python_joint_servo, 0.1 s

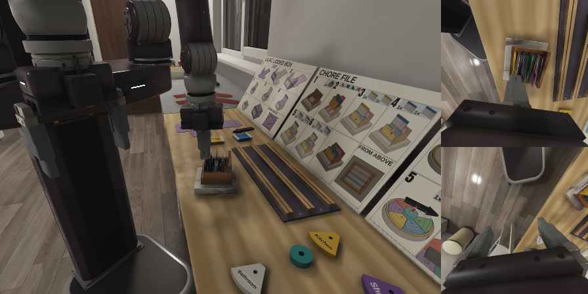R joints -11 16 9 135 0 20 11, 322 -137 979, 0 0 -100, 0 100 0, 94. L joints -15 4 64 102 -10 9 -32, 310 130 863, 2 2 -100, 83 56 3, 0. Torso joints 739. Base. Camera 665 -261 1140, -55 71 -44, 79 62 0
right.servo_j([-0.195, 0.272, 0.162, 2.356, 0.000, 0.352, 0.195])
right.gripper.move(0.094)
left.servo_j([-0.256, 0.073, 1.114, 1.785, -0.175, 0.154, -0.553])
left.gripper.move(0.000)
torso.move(0.739)
base.move(0.000, 0.000, 0.000)

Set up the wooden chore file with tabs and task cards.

left.servo_j([-0.256, 0.074, 1.117, 1.783, -0.178, 0.151, -0.550])
